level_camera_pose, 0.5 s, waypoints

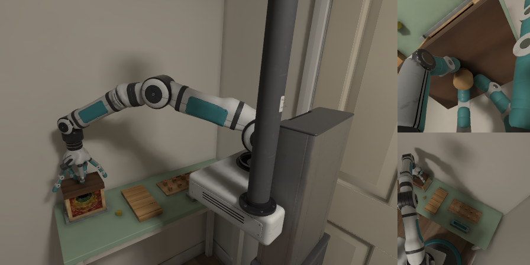R -492 547 888, -1 100 5, -59 -5 81, 29, tips 0 -22 145, 100 -32 140, 13 18 146, -14 19 146, -92 -30 144. Camera 711, 1 34 94, 100 -2 0
R377637472499600505441495581029t500500500i500500500m500500500r500500500l500500500

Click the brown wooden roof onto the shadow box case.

R378621472479597511444479580069t500479501i511496491m512516501r489515500l480493486
